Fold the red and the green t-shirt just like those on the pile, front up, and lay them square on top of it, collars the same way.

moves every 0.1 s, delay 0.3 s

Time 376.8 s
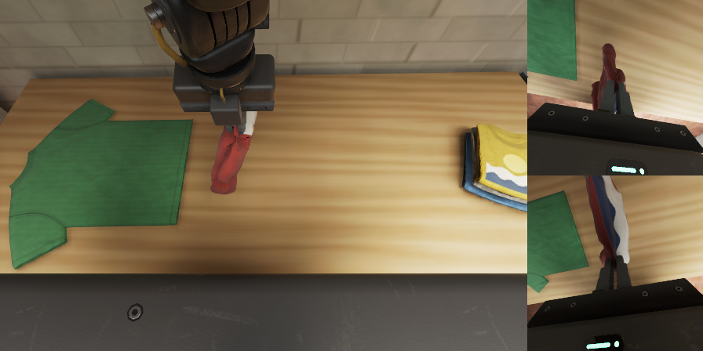C560 R490577318499597524600500504007e548488311 L489577351501599489600500504006e441495318 E500560

R501500500 L500500500500499500500
R502500500500498500500 L499500500500498500500
R503499500500496500500 L499500500500496500500
R504499501500495500500 L499499501500495500500
R505499501500494500500 L498499501500494500500
R507500502500492500500 L498499501500493500500
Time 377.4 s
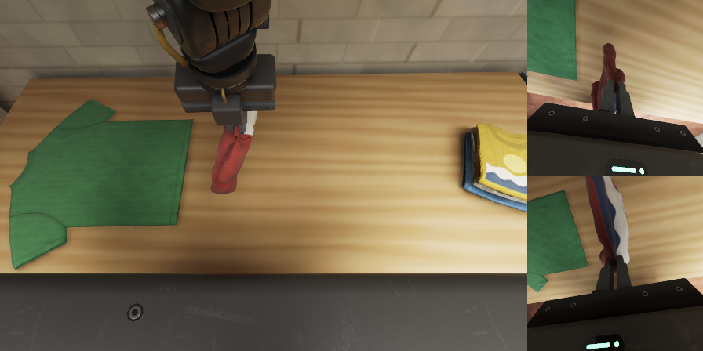C560 R491577318499597524600500506007e549488312 L489577351501599489600500506006e440495318 E500560

R508500502500491500500 L497500501500491501500
R509500503500490500500 L497500501500489501500
R509499503500488500500 L496500500500488500500e494498499
R511499504500487500500 L496499500500487500500e492495497
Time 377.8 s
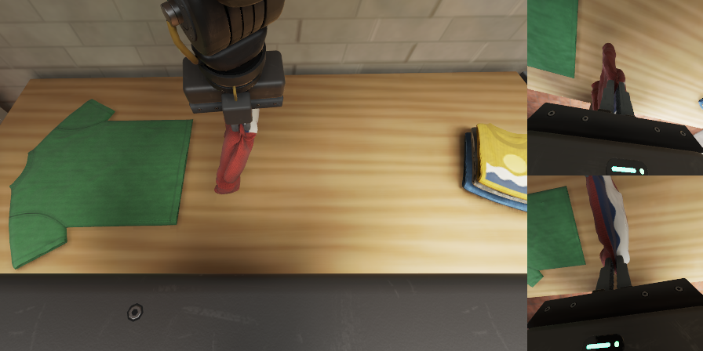C560 R493577319496597524599500515007e553488313 L488577352502599490599500515006e439496318 E500560

R511499504500486500500 L495499500500487500500e492496497
R511499504500486500500 L496499499500486500500
R511500505500486500500e521501501 L496500499500486500500
R511500506500486500500e521501501 L497499499500485500500
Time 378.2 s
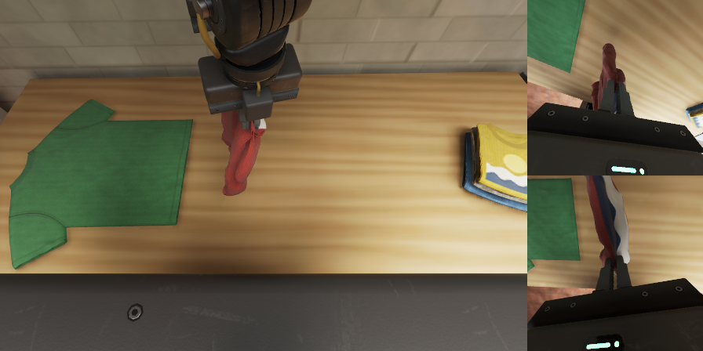C560 R497576320493597523595500531007e560488314 L487577352503599490595500531006e436495318 E500560

R511499506500486500500 L496500499500486500500
R511499506500485500500 L497499498500486500500
R511499507500486500500 L497499498500486500500
R511500508500486500500 L497499497500485500500
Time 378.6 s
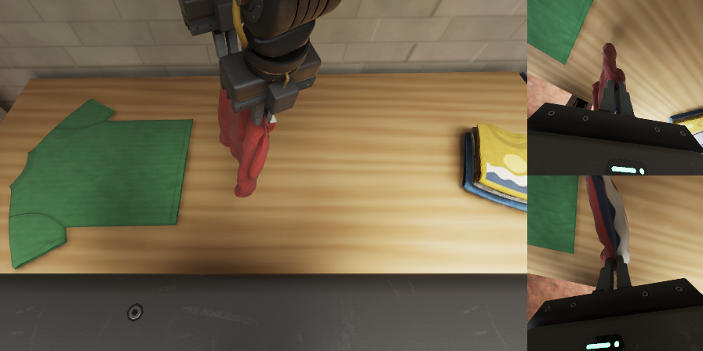C560 R501576322488597521587500549007e569489315 L485576351505599491587500549006e432496318 E500560

R510499508500486500500 L497500497500485500500e492498499
R509499507500486500500 L497500497500486500500e494494496
R509499507500486500500 L498499497500486500500
R510500508500486500500 L498499496500486500500
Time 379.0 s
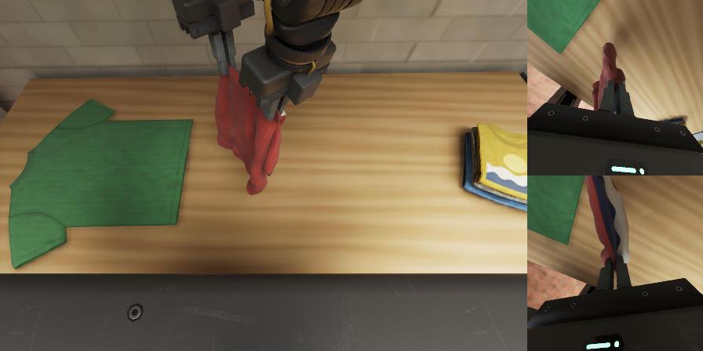C560 R506576325484597518576500565007e577491316 L484576351507599492575500566006e428497318 E500560

R509500509500486500500 L499499496500486500500
R508500509500486500500 L499500496500486500500
R508499509500486500500 L499500495500486500500
R508499509500486500500 L499499495500486500500
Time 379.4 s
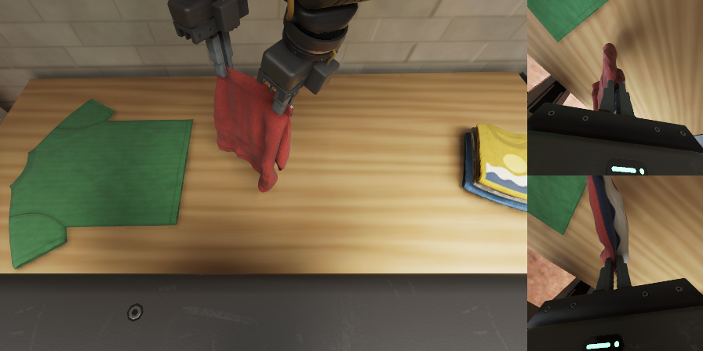C560 R509576329481597515562500579007e583494317 L483576349508599494561500579006e426496318 E500560

R508499509500486500500 L500499495499486500500
R507499510500485500500 L500499495499486500500
R507499510500485500500 L500500495500486500500
R506500510500486500500 L501499495500486500500
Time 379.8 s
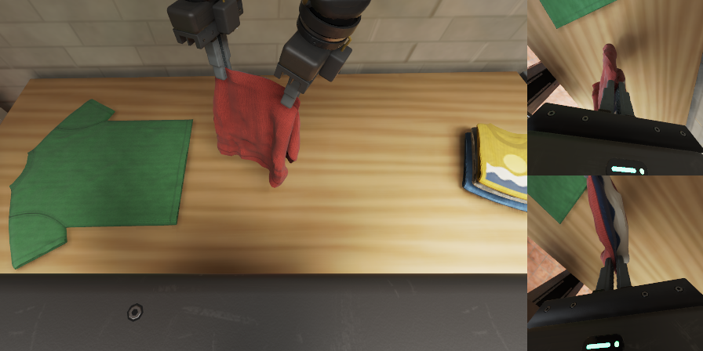C560 R513576332479597511545500589007e589496318 L483576347509599496545500589006e423497318 E500560

R506500510501486500500e506501499 L501499494500486500500
R505500509500487500500e504500499 L501499495500486500500
R505499509500488500500 L501500495500487500500e498498498
R504499508500489500500 L502500495500489500500e500496497
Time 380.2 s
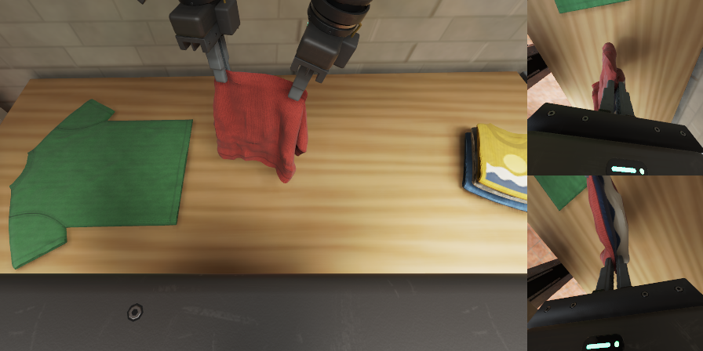C560 R515576337477597506527500596007e592497318 L483576345510599497527500596006e421498318 E500560

R503499507500490500500 L502499496500491500500e501494497
R503499506500491500504 L502499496500492500500e501494497
R503500505500493500500 L501500497500492500500e501495497
R502500504500494500500 L501500497500494500500
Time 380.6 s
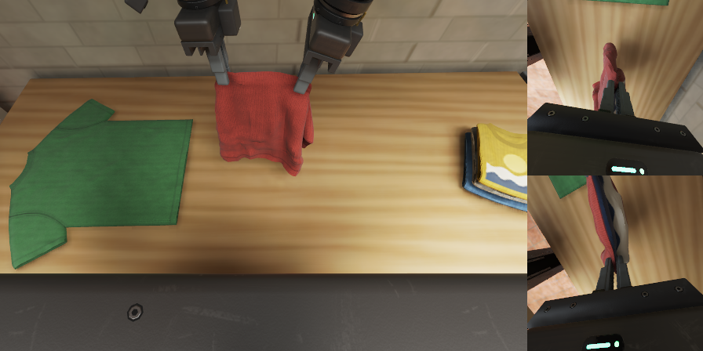C560 R517575340476597503510500599007e592498318 L484576344511599499510500599006e421497317 E500560

R501499503500496500500 L501499498500495500500
R500499502500497500500 L501499499500497500500
R500500501 L501500499500498500500
hold
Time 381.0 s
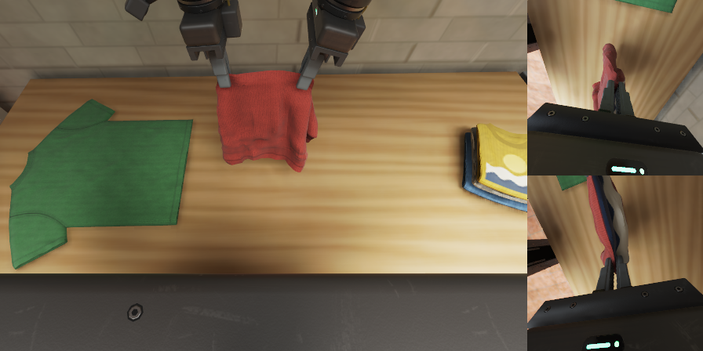C560 R518576342476597500501500600007e592498318 L484576343510599500501500600006e421496316 E500560

R501500500500499500500 L500500500
hold
hold
hold
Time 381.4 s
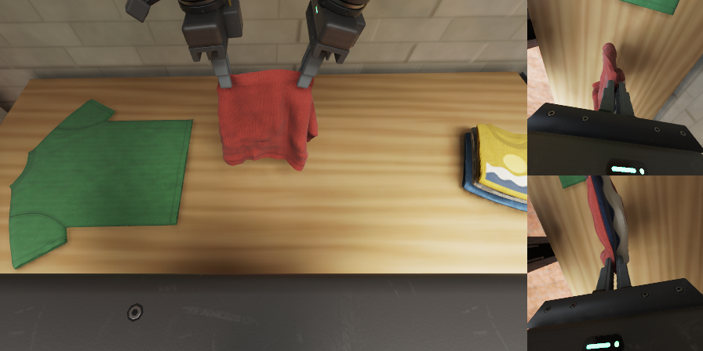C560 R518575343476597500499500600007e592498318 L485576342510599500499500600006e421496316 E500560

R500499500 L500499500
R500495500e500494500 L500494500e500494499
R500487500e500486500 L500486499e500486499
R499478499e500478499 L500478499e500478499
R500473499e500476499 L500474499e500476499
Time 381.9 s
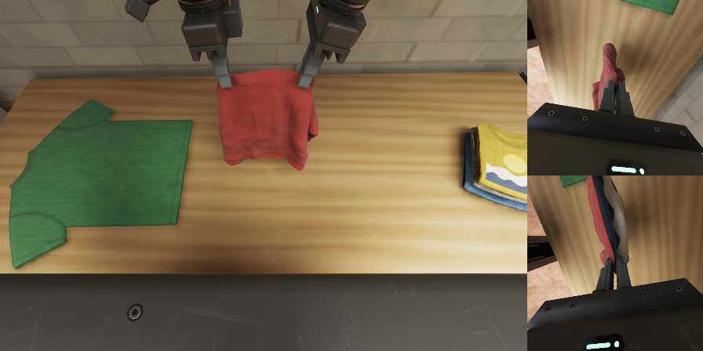C560 R518575343476597499498500600007e592498318 L485576342511599500499500600006e421496316 E500560

R500472499e500475498 L500473500e500475498
R500475500e500477499 L500475500e500477499
R500482500e500480501 L500482500e500480501
R500492500e501488503 Le500488503
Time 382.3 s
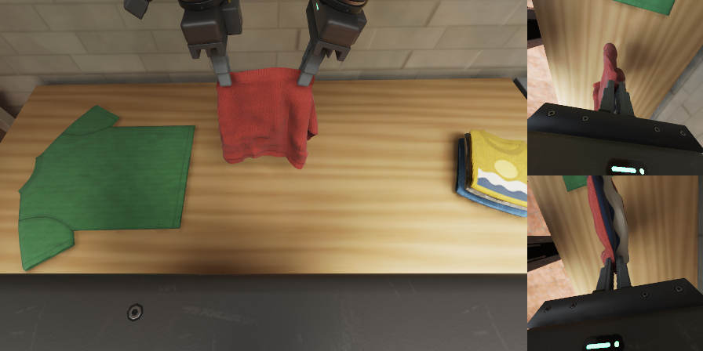C560 R518574343476597499498500600007e592498318 L485574342511599500499500600006e421496316 E500560

hold
hold
hold
hold
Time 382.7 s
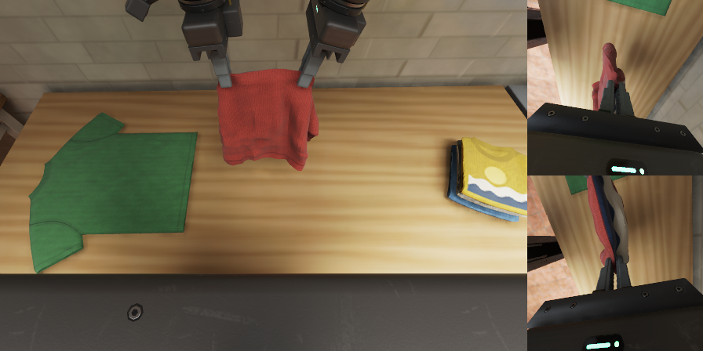C560 R518576343476597499498500600007e592498318 L485576342511599500499500600006e421496316 E500560

hold
hold
hold
hold
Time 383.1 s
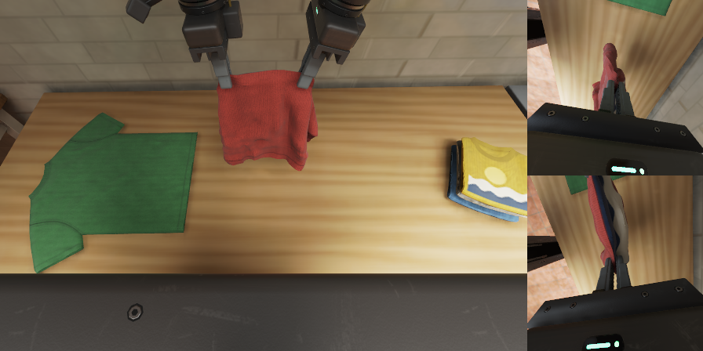C560 R518576343476597499498500600007e592498318 L485576342511599500499500600006e421496316 E500560

hold
B500500499
B500500494
B500500487
B500500479
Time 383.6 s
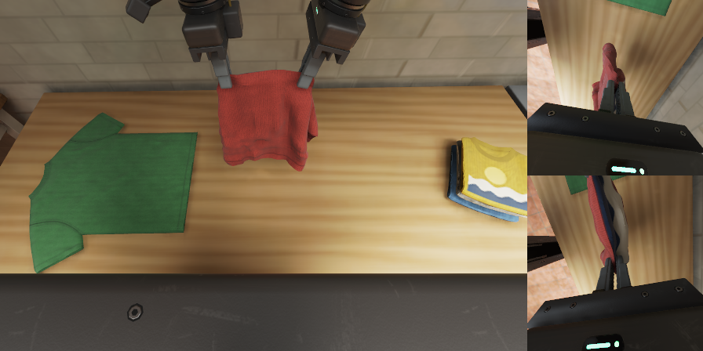C560 R518576343476597499498500600007e592498318 L485576342511599500499500600006e421496316 E500560

B500500472
L502499500 B500500466
B500500459
R501499499 B500500453
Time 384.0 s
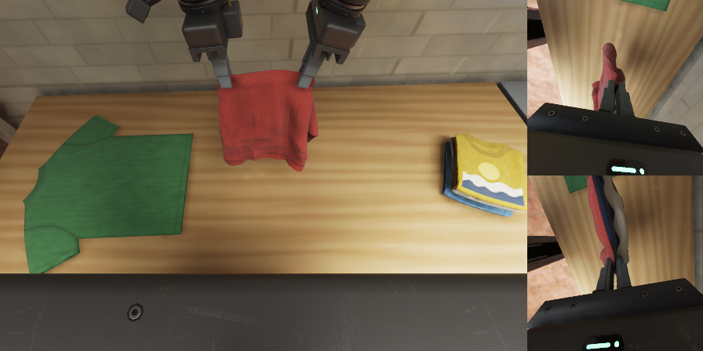C560 R518576343476597499498500600007e593498317 L485576342511599500499500600006e422496317 E500560

B500500447
B500500443
R501500500 B500500438
R501500500 L501500499 B500500432
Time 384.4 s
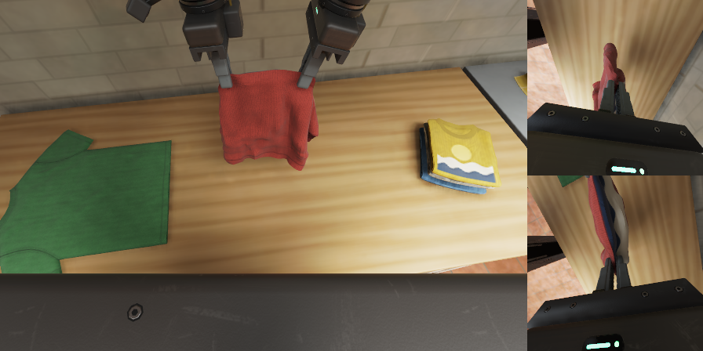C560 R518576343476597499498500600007e594498316 L485576342511599500499500600006e424496318 E500560

B500500427
R501499499501501500500 B500500424
R501499499 B500500420
B500500418
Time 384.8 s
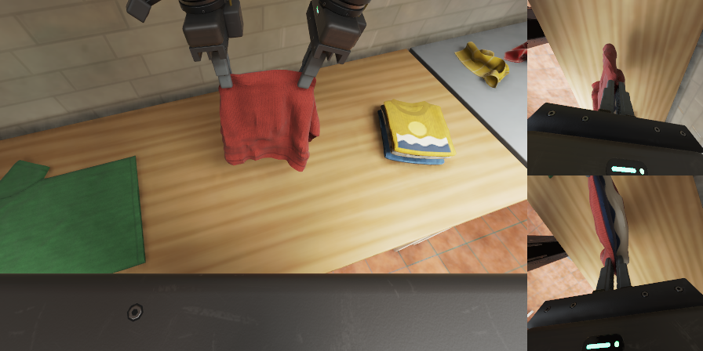C560 R518576343476597499498500600007e595498315 L485576342511599500498500600006e424496318 E500560

B500500414
L501499500500501500500 B500500413
B500500412
B500500412
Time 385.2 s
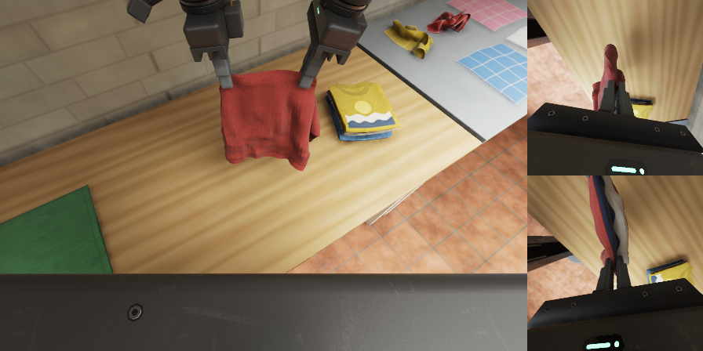C560 R518576343476597500499500600007e596498315 L485576342511599500498500600006e425496319 E500560

B500500410
B500500412
B500500413
B500500413
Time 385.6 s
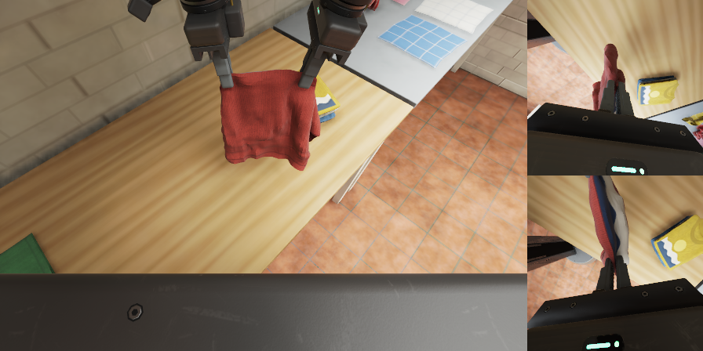C560 R518576343476597500499500600007e596498315 L485576342510599500499500600006e425496319 E500560

B500500416
B500500420
L499500499 B500500423
B500500425
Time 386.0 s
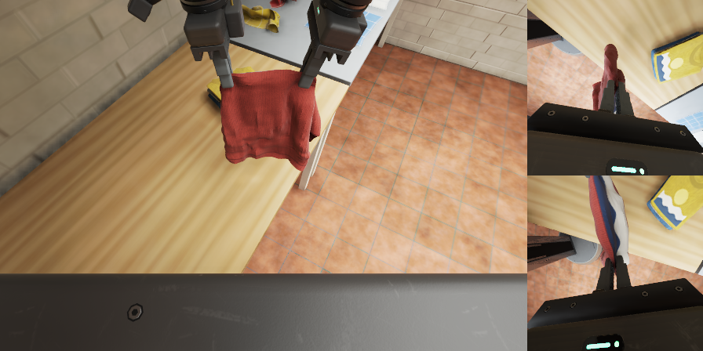C560 R518576343476597500499500600007e595498315 L485576342510599500499500600006e425496319 E500560

B500500430
B500500435
B500500442
R499500500 B500500446
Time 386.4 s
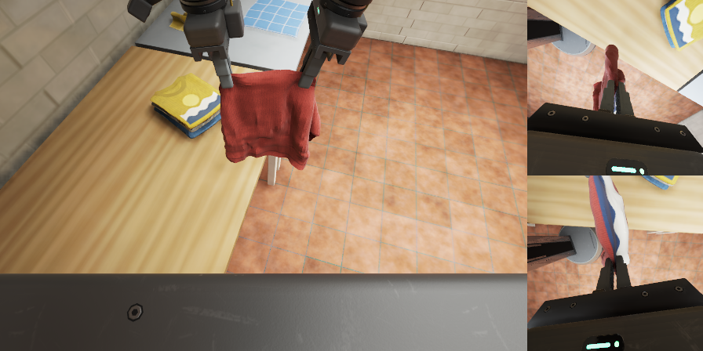C560 R518576343476597500499499600007e595498315 L485576342510599500499500600006e424496318 E500560

B500500452
B500500458
B500500465
L499499499 B500500472
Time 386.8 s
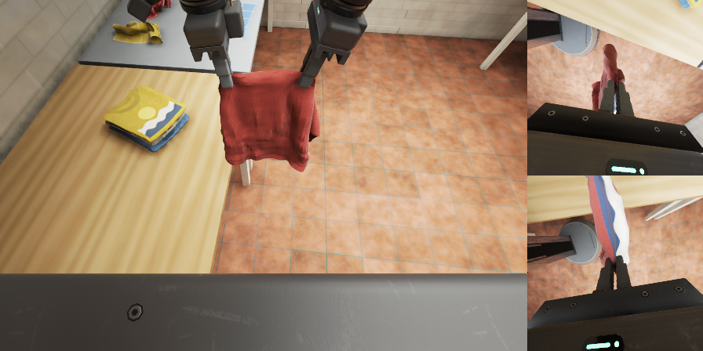C560 R518576343476597500499499600007e594498316 L485576342510599500499500600006e423496318 E500560

L498499499 B500500478
R498499500 B500500485
L498500500 B500500492
R498500500 B502500498
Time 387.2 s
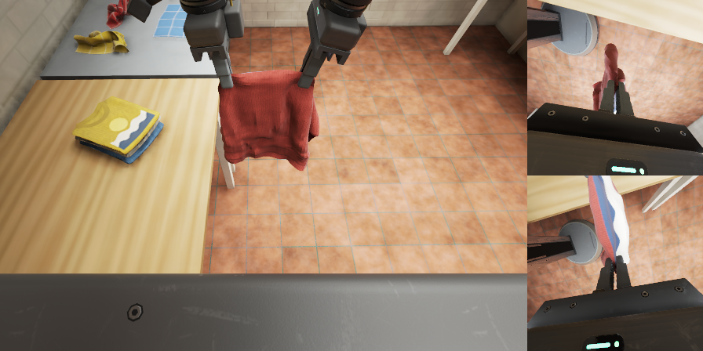C560 R518576343476597500499499600007e593498317 L485576342510599500499500600006e422496317 E500560

B509500501
B519500501
R500501502499500500500 B528500501
B537500500
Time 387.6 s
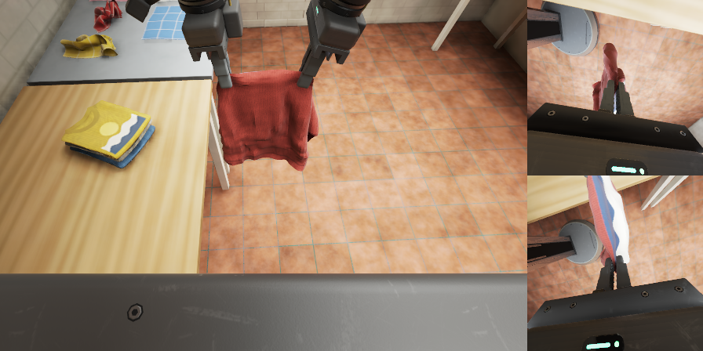C560 R518575343476597500499499600007e592498319 L485576342510599500499500600006e421496317 E500560

B545500500
B553500500
B558500501
B564500501
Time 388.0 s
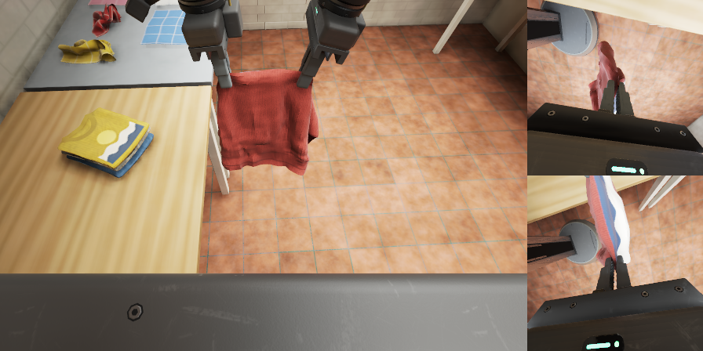C560 R518576343476597500499500600007e592498321 L485576342511599500499500600006e421496319 E500560

B567500500
B570500500
B572500500
B573500500
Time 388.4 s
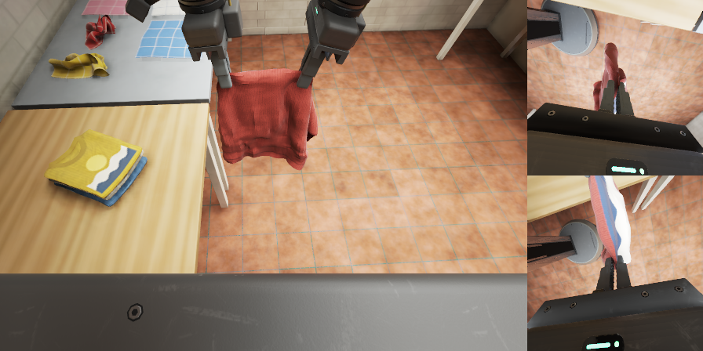C560 R518576343476597500499500600007e592498322 L485576342511599500499500600006e421496320 E500560

B571500500
B569500501
B565500501
B560500500
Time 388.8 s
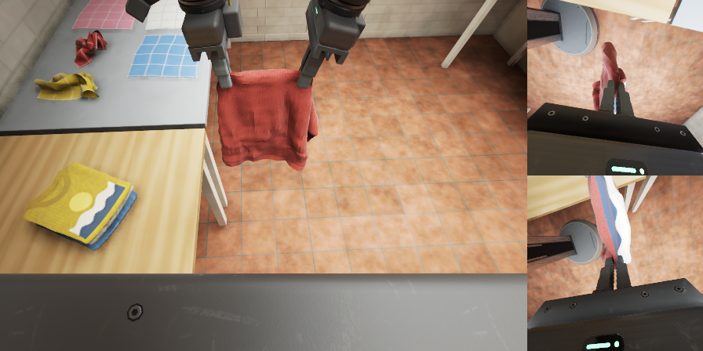C560 R518576343476597500499500600007e592498321 L485576342511599500499500600006e421496320 E500560

B554500500
B547500500
B539500500
B531500500
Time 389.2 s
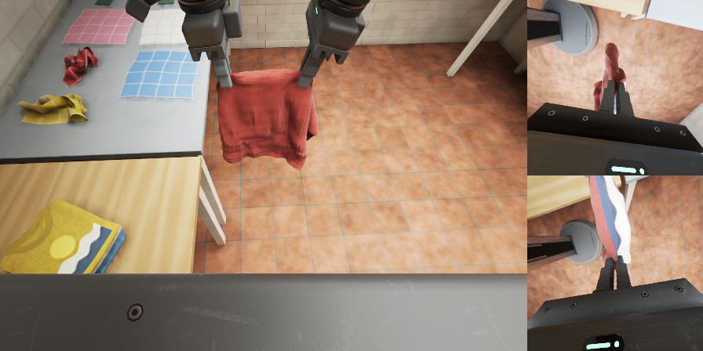C560 R518576343476597499499500600007e592498320 L485576342511599500499500600006e421496318 E500560

B522500500
B512500500
B504500502
B500500507
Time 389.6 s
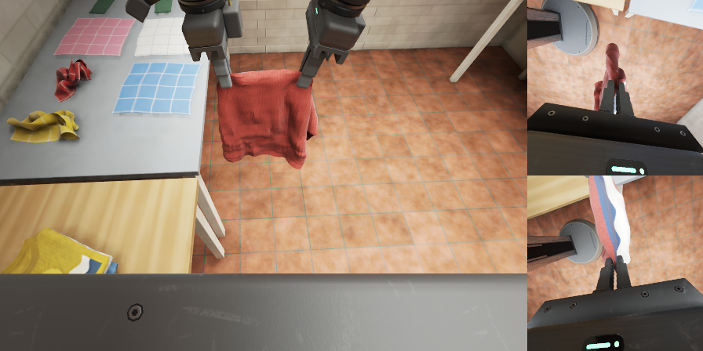C560 R518576343476597499499500600007e592498318 L485576342511599500499501600006e421496316 E500560

B499500515
B500500525
L498501501500499500500 B500500534
R498500502 B500500542
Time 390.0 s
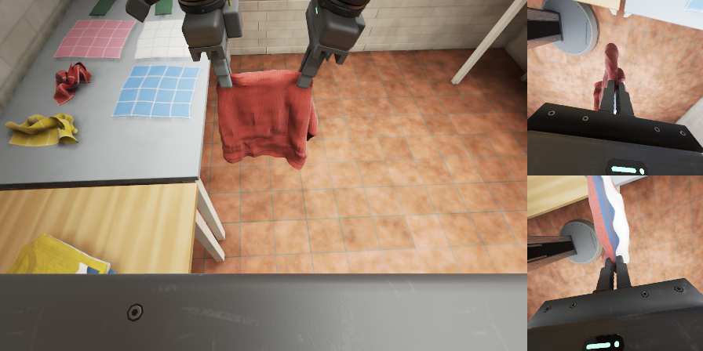C560 R518576343476597500499500600007e591498319 L485576342510599500499500600006e420496316 E500560

L498500500 B500500549
B500500557
B500500563
R499500500 B500500569
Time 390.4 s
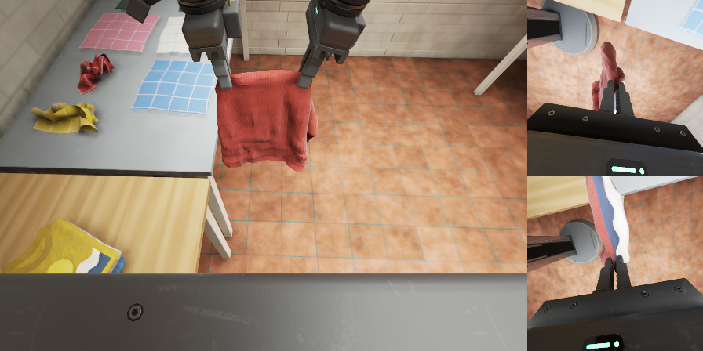C560 R518576343476597499499500600007e590498319 L484576342510599500498500600006e419496314 E500560

R498500500500499500500 B500500573
L499500500 B500500579
B500500582
B500500584
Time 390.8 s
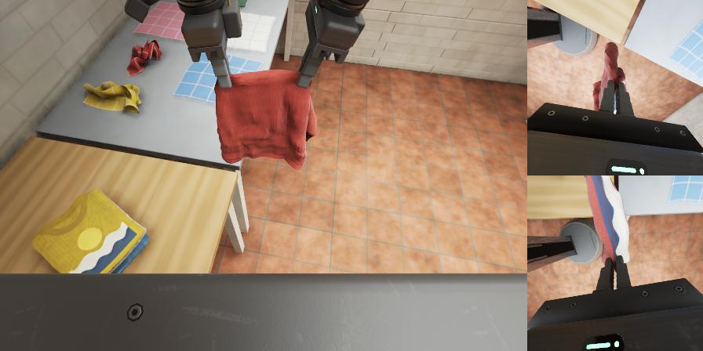C560 R518576343476597500499500600007e589498320 L484576342510599500498500600006e418496314 E500560

B500500586
B500500587
B500500586
B500500585
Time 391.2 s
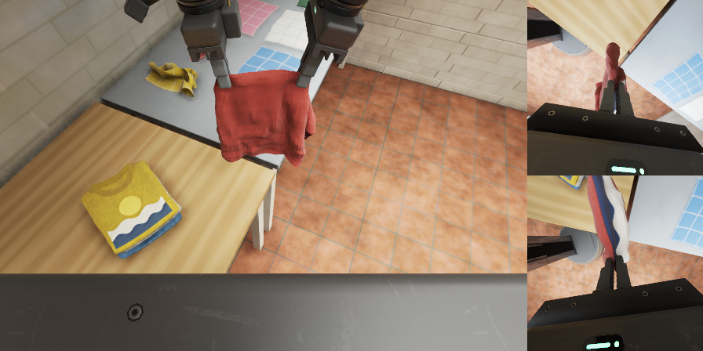C560 R517576343476597499498500600007e589498321 L484576342510599500498500600006e418496313 E500560

B500500584
B500500579
B500500575
B500500571
